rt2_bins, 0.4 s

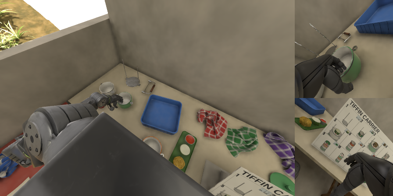R 58 -400 917, 0 0 -100, 100 0 0, 81, tips 13 -10 103, 18 89 104, 3 90 105, -11 90 102, -24 88 86. L 301 433 847, 0 0 -100, -100 -7 0, 40, tips 13 -13 105, 18 -66 106, 3 -65 105, -10 -66 102, -23 -68 92. Base. Head 35 55. Camera 109 41 1476, 47 33 -82, 57 -82 0

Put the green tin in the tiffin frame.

0 128 128 128 128 128 128 0 128 128 128 128 128 128 128 128 128 128 128 128 128 128 128 128 128 122 128 128 128 128 128 128 128 128 128 128 128 128 128 128 128 128 128 128 128 128 128 128 128 128
